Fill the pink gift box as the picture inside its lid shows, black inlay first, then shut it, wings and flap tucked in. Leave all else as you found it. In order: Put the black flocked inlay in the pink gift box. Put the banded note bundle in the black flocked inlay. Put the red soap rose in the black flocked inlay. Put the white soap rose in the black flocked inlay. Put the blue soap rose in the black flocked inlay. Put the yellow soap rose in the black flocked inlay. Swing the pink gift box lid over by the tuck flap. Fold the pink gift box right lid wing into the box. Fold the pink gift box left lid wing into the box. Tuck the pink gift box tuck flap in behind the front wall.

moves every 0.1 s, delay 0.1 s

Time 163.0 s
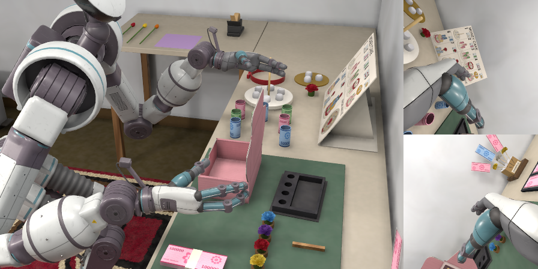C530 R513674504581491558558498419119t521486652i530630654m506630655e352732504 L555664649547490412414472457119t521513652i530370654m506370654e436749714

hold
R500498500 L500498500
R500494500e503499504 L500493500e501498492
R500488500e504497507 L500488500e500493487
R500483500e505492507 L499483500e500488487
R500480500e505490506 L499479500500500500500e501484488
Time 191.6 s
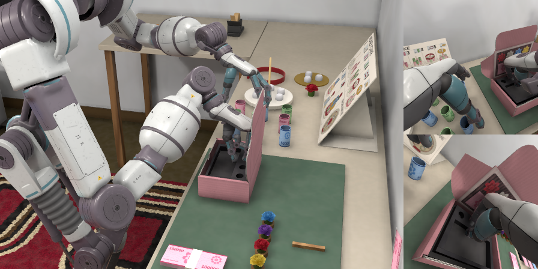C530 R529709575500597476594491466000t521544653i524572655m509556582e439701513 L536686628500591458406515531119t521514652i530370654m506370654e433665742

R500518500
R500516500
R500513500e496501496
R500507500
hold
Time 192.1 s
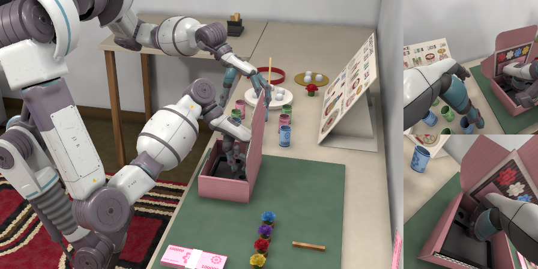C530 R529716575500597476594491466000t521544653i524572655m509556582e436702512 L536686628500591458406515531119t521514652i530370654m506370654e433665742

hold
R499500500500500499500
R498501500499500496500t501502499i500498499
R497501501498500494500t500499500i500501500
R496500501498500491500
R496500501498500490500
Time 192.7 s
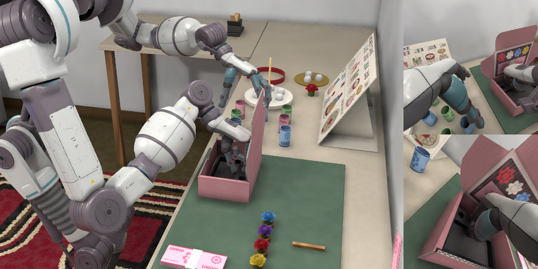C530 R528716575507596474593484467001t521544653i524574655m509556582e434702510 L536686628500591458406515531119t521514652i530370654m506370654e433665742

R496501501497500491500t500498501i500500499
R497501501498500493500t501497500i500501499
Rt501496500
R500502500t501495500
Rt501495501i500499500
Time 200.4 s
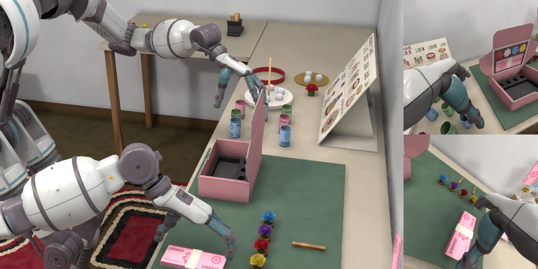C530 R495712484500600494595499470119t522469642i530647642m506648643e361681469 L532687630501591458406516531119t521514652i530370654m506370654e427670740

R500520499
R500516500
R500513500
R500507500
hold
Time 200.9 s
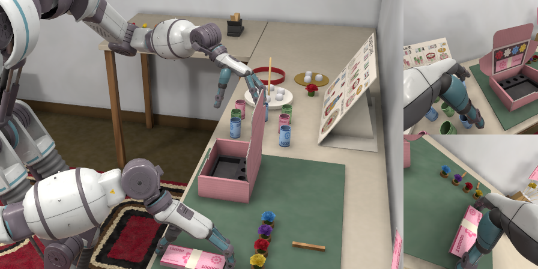C530 R495721484500600494595499470119t522469642i530647642m506647644e359684472 L532687630501591458406516531119t521514652i530370654m506370654e427670740

hold
Rt500502501i500499502m500497502
Rt500505503i500495504m500494504
Rt500509505i500491506m500491506
Rt500511507m500495504
Rt500505504i500499501m500494504
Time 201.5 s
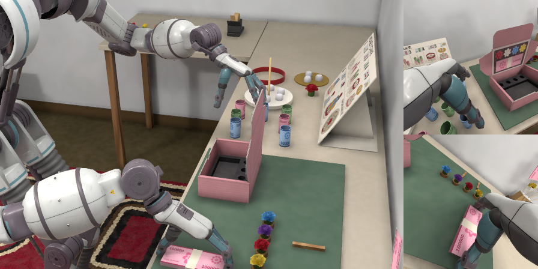C530 R495721484500600494595498470119t521472645i530641647m506642649e359684473 L532687630501591458406516531119t521514652i530370654m506370654e427670740

Rt500499498i500497501m500497500
Rt500502499i500494502m500496500
Rt500507501i500491503m500495500
R499502500500500501500t500509503m500495501
Rt500509503i500490504m500493502
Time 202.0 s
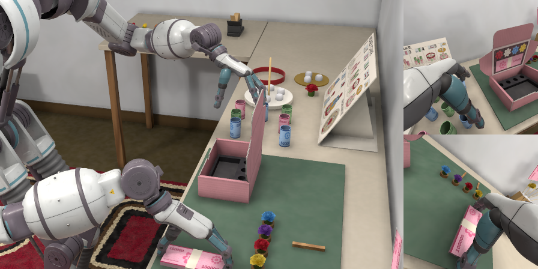C530 R495721484500600493595498470119t522474644i530641647m506641648e359684473 L532687630501591458406516531119t521514652i530370654m506370654e427670740

hold
R500502500
Rt499508502
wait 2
R500489500
R500476502500499501500
R502468509500495500500
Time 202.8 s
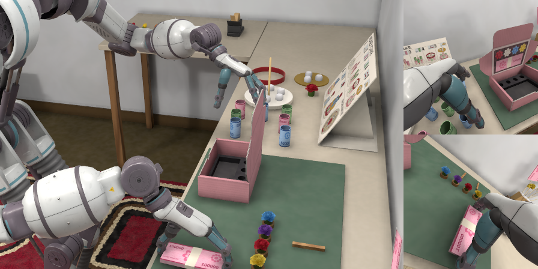C530 R495716484499600493596499471119t522475645i530641647m506641648e360683471 L532687630501591458406516531119t521514652i530370654m506370654e427670740

R503468518500491500500
R505475529500487501500
R506485537501483501500
R504489538501481500500t498506502
R502489538501481500500
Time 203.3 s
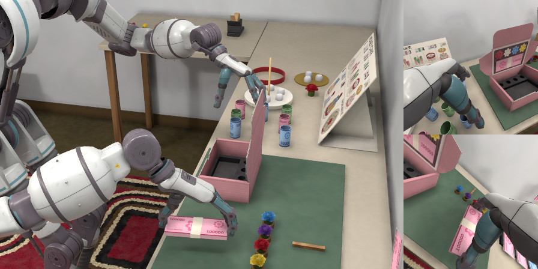C530 R498704500501600493600499497119t522475645i530641647m506641649e367679467 L532687630501591458406516531119t521514652i530370654m506370654e427670740

R501489537501481500500
R501489537501481500500
R501490535501481500500
R502492534501481500500
R504493533501481500500
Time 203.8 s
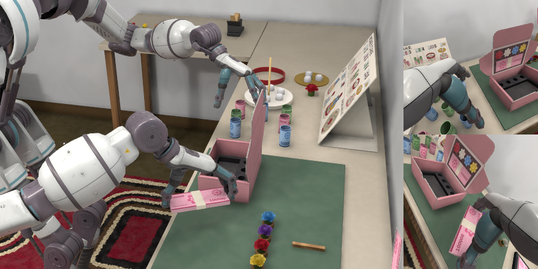C530 R498699520503600494595499532119t521475645i530641647m506641649e376677464 L532687630501591458406516531119t521514652i530370654m506370654e427670740

R506494532501481500500
R508494531501481501500
R511495531501481501500
R513496533501481500500
R514497533501482500500
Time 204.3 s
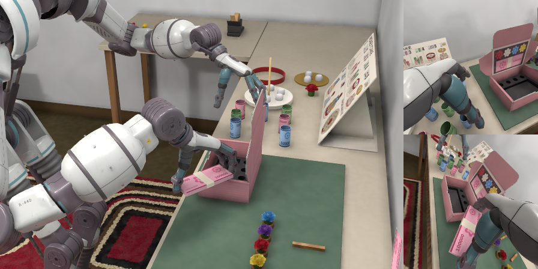C530 R503696537504600496577500564119t522475645i530641647m506641649e391677466 L532687630501591458406516531119t521514652i530370654m506370654e427670740

R515498534501482500500
R516498535501481500500
R517499537501481500500
R516499537501481500500
R514499538501481501500
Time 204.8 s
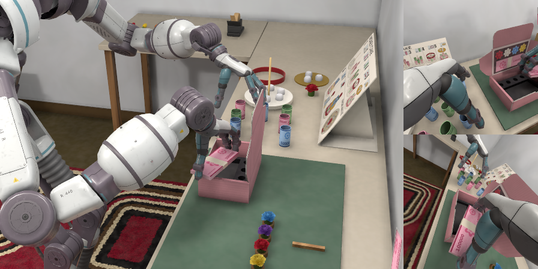C530 R512696557504600498550499587119t521475645i530641647m506641649e412678475 L532687630501591458406516531119t521514652i530370654m506370654e427670740

R513499537501482500500
R511506533501485500500
R508513526501488500500
R505519514500493500500
R502523505
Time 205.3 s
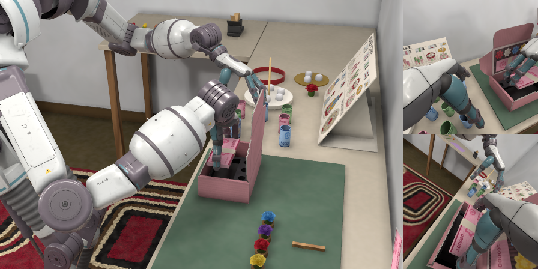C530 R518701572504600500526499597119t521475645i530641647m506641649e425679485 L532687630501591458406516531119t521514652i530370654m506370654e427670740

R501523500
R500520500
R500511500
hold
hold
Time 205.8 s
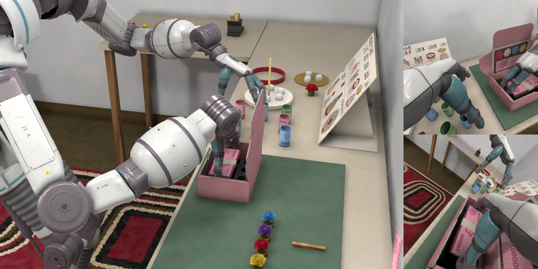C530 R518709572504600500526499597119t521475645i530641647m506641649e423681486 L532687630501591458406516531119t521514652i530370654m506370654e427670740

hold
hold
R499503500500500496500
R498507500499500491500
R497509501498500489500
R498508500498500490500e482508499
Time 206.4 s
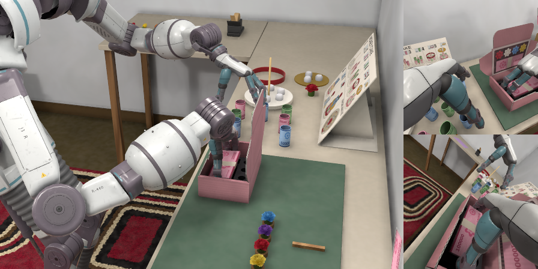C530 R518711572512599499526498597119t521475645i530641647m506641649e420682485 L532687630501591458406516531119t521514652i530370654m506370654e427670740

R498508500499500493500
R499507500
R499505501500500500500
R499503501501500503500
R501501500502500507500
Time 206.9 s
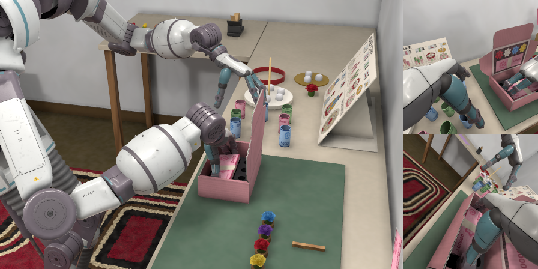C530 R517715573519598498526497597119t521475645i530641647m506641649e414685485 L532687630501591458406516531119t521514652i530370654m506370654e427670740

R503501499503500510500
R503501499503500510500
R502501499502500508500
hold
hold
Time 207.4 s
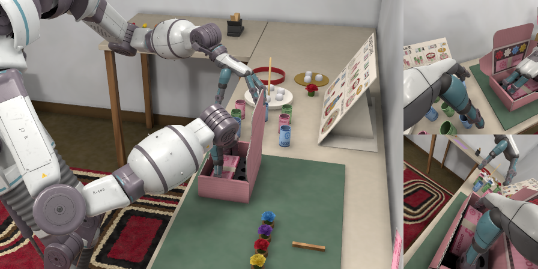C530 R517715572504600502526497597119t521475645i530641647m506641649e419683487 L532687630501591458406516531119t521514652i530370654m506370654e427670740

hold
R500501500t499503501i499494502m500496501
Rt501500500i500499500m500499500
Rt500499500i500501500m500501500
Rt496499499i500501499m500501499
Rt499498499m500501499
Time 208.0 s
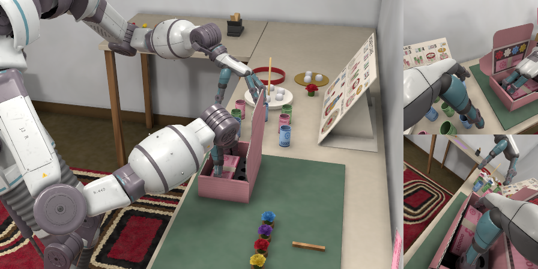C530 R517715572504600501526497597119t522474645i530643647m506643648e420683487 L532687630501591458406516531119t521514652i530370654m506370654e427670740

Ri500501499
Rt501498498i500502499m500503498
hold
Rt500499498
Rt500499499m500503498
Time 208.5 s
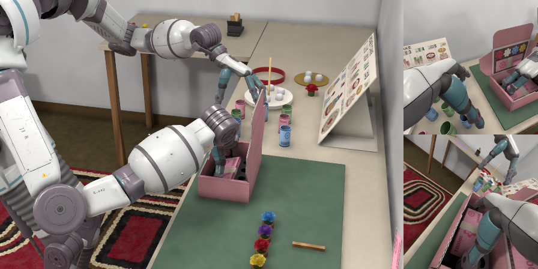C530 R517715572504600502526497597119t521472642i530644645m506643647e420683487 L532687630501591458406516531119t521514652i530370654m506370654e427670740

hold
Rt501498499m500503499
Rt501498499
hold
Rt500497499
R500494500
R500484500t500497499
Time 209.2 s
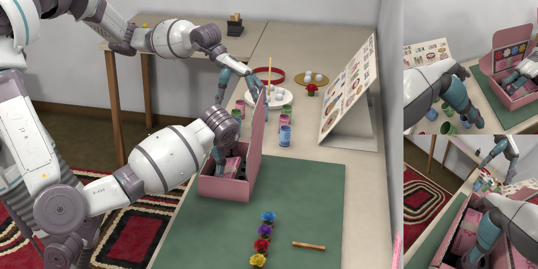C530 R517715572504600502526497596119t522472642i530644645m506645646e420683487 L532687630501591458406516531119t521514652i530370654m506370654e427670740

R500476500m500501500
R499473500
R498472495m500499500
R495471486
R492474481t500501500i500501499
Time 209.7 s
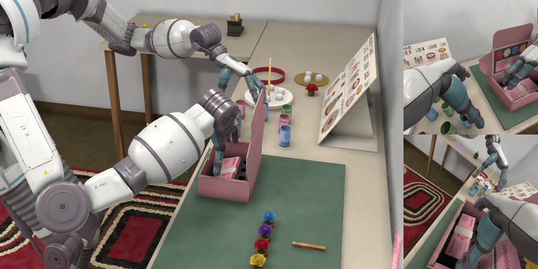C530 R516700570505600502526497596119t522470642i530644645m506645646e422679483 L532687630501591458406516531119t521514652i530370654m506370654e427670740

R492480481t500502502
R495488487t501502502i500500499
R498495495500500501500t500501501i500499500m500499500
hold
hold
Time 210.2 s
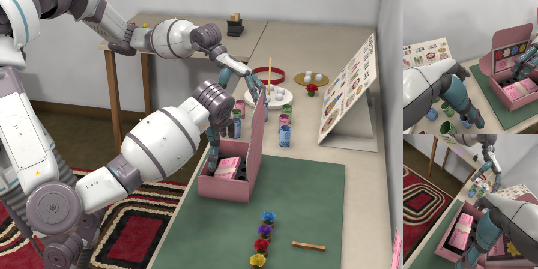C530 R514694564504600502526497596119t522472643i530644644m506644646e421676479 L532687630501591458406516531119t521514652i530370654m506370654e427670740

hold
Ri499499501m500499500
Rt500503502i497496503m499479503
Rt501507506i494491506m500437490
Rt503512508i494487507m502421462
Rt503512506i495489505m503441448
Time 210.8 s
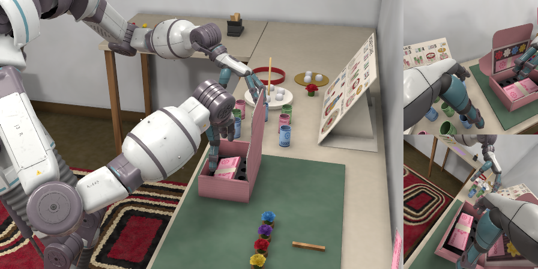C530 R514694564504600502526497596119t522476648i525638649m506596642e421676479 L532687630501591458406516531119t521514652i530370654m506370654e427670740

Rt499507503m502475462
hold
Rm500498494
hold
hold
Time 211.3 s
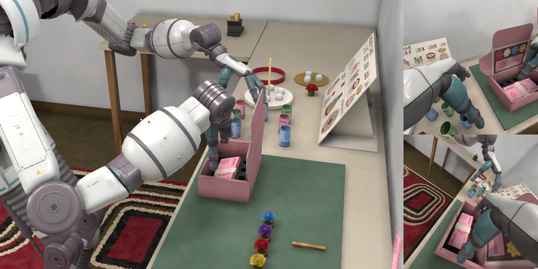C530 R514694564504600502526497596085t522486652i522629653m508554594e421676479 L532687630501591458406516531119t521514652i530370654m506370654e427670740

hold
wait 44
R511504506497500495500t500504501i500492502
R522507513495500490500t500507502i500489502
R527510516494500488500t500510501i500487501
R526513515494500488500t500511501i500489500
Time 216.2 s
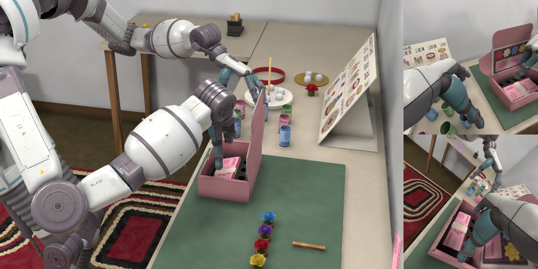C530 R521696567513599497526499597075t522491653i522619655m508554593e425677483 L532687630501591458406516531119t521514652i530370654m506370654e427670740

R516519510496500492500t500510500i500490500
R506524503i500490500
R502524500t500503498i500490500
R502520499t500505500i500490500
R501511500t500508500i500490500
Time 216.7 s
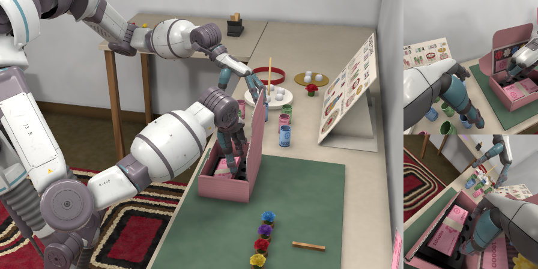C530 R527707570522597492526502597054t522503653i522602655m508554593e424680486 L532687630501591458406516531119t521514652i530370654m506370654e427670740

Rt499510500i500489500
R500500500t500511500i500495500
Rt500511500i500495500
Rt500511500i500496500
Rt500510500
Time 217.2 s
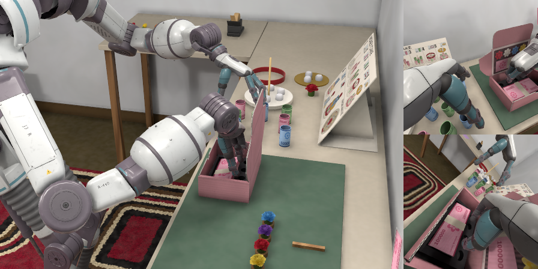C530 R527709570522597493526502597035t521517653i522592655m508554593e423681486 L532687630501591458406516531119t521514652i530370654m506370654e427670740

Rt500503499i501494499
Rt501513498i502484497m500500497
R500501500t500501500i500501500m500500501
R500503500t500503500i500501500m500500501
R500504500t500497501i499508501
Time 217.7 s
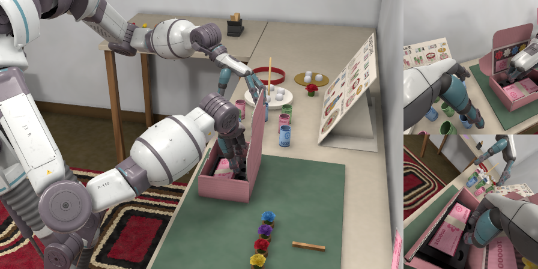C530 R527709570522597493526502597015t522531652i523580653m508554591e423681486 L532687630501591458406516531119t521514652i530370654m506370654e427670740

R500504500
R500504500
R500505500t500499500
hold
hold
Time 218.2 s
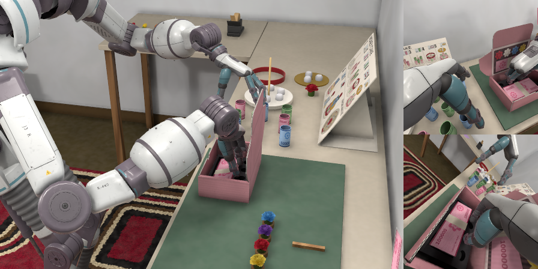C530 R527711570522597493526502597022t522528653i523587654m508554593e423681486 L532687630501591458406516531119t521514652i530370654m506370654e427670740

R500500500
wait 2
R499501500
R497502501
R496499501
R497494501
R497485499500500501500
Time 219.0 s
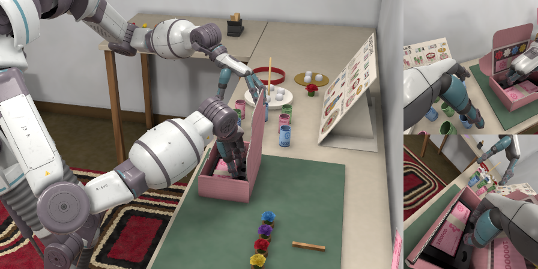C530 R526712571522597493526502597023t522528653i523588654m508554593e422682486 L532687630501591458406516531119t521514652i530370654m506370654e427670740

R495476497501500502500
R488471493503500506500
R478471486505500511500
R476475484506500512500
R481482487505500510500
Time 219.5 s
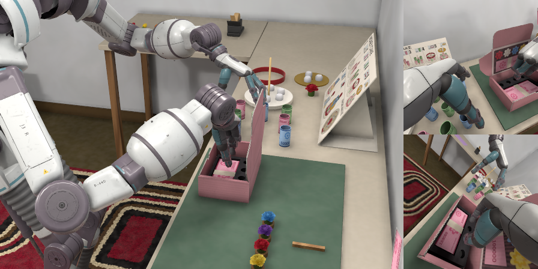C530 R519698567512599498526499597023t522528653i523588654m508554593e422677480 L532687630501591458406516531119t521514652i530370654m506370654e427670740

R489490493503499507500
R496496498
hold
hold
hold
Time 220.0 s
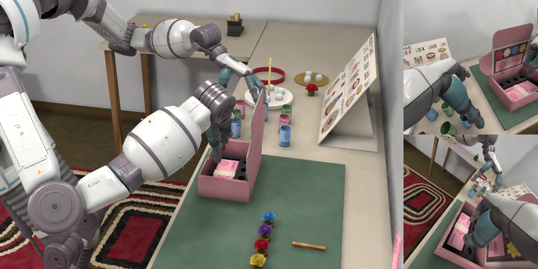C530 R514694565504600502525497597023t522528653i523588654m508554593e422676479 L532687630501591458406516531119t521514652i530370654m506370654e427670740

R495499489498505499500t500498500i499503500
R491499479497511497500t500497500i499504500
R488499471495514496500
R487500468494516495500
R489500467494517495500e468499483
